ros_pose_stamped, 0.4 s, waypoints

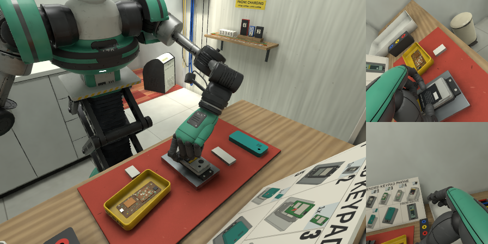R 406 -345 274, 51 66 -55, 86 -39 33, 96, tips 15 -12 123, 21 106 124, 4 106 125, -13 107 122, -28 104 102. L 545 14 40, -1 0 -100, -8 100 1, 18, tips 17 -24 107, 17 -68 108, 6 -45 62, -11 -43 56, -22 -41 51. Base. Camera 871 -253 425, -66 51 -55, 61 79 0
right_pose: {position: {x: 0.4058, y: -0.3449, z: 0.2743}, orientation: {x: -0.697, y: -0.539, z: -0.458, w: 0.116}}
right_gripper: {position: 0.0960}
right_thumb: {thumb_x: 0.0150, thumb_y: -0.0120, thumb_z: 0.1231}
right_index: {index_x: 0.0211, index_y: 0.1056, index_z: 0.1242}
right_middle: {middle_x: 0.0040, middle_y: 0.1063, middle_z: 0.1253}
right_ring: {ring_x: -0.0125, ring_y: 0.1067, ring_z: 0.1216}
right_little: {little_x: -0.0281, little_y: 0.1044, little_z: 0.1022}
left_pose: {position: {x: 0.5450, y: 0.0144, z: 0.0400}, orientation: {x: 0.041, y: -0.999, z: -0.003, w: 0.006}}
left_gripper: {position: 0.0178}
left_thumb: {thumb_x: 0.0173, thumb_y: -0.0241, thumb_z: 0.1067}
left_index: {index_x: 0.0172, index_y: -0.0684, index_z: 0.1079}
left_middle: {middle_x: 0.0063, middle_y: -0.0453, middle_z: 0.0624}
left_ring: {ring_x: -0.0106, ring_y: -0.0429, ring_z: 0.0562}
left_little: {little_x: -0.0220, little_y: -0.0414, little_z: 0.0509}
base: {forward: 0.0000, left: 0.0000, turn_left: 0.000}

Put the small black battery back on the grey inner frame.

right_pose: {position: {x: 0.4059, y: -0.3450, z: 0.2742}, orientation: {x: -0.697, y: -0.539, z: -0.458, w: 0.116}}
left_pose: {position: {x: 0.5452, y: 0.0144, z: 0.0397}, orientation: {x: 0.041, y: -0.999, z: -0.002, w: 0.006}}
left_gripper: {position: 0.0203}
left_thumb: {thumb_x: 0.0171, thumb_y: -0.0220, thumb_z: 0.1069}
left_index: {index_x: 0.0170, index_y: -0.0704, index_z: 0.1080}
left_middle: {middle_x: 0.0063, middle_y: -0.0453, middle_z: 0.0623}
left_ring: {ring_x: -0.0108, ring_y: -0.0431, ring_z: 0.0560}
left_little: {little_x: -0.0216, little_y: -0.0414, little_z: 0.0509}
